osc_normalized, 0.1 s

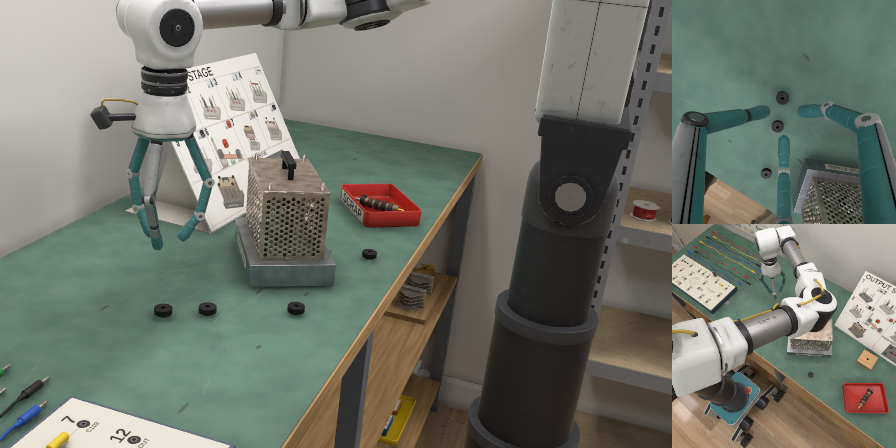R 531 -6 128, 0 -1 -100, 22 -97 1, 39, tips 0 -26 200, 22 13 199, -22 13 199. Base. Camera 8 906 560, 27 -89 -36, -94 -32 9

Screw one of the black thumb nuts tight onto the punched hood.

[-0.003, -0.001, -0.101, 0.003, 0.004, 0.047, 0.56, 0.000, 0.000, 0.000, 0.000, 0.000, 0.000, 0.000, 0.000, 0.000, 0.000, 0.000, 0.000]
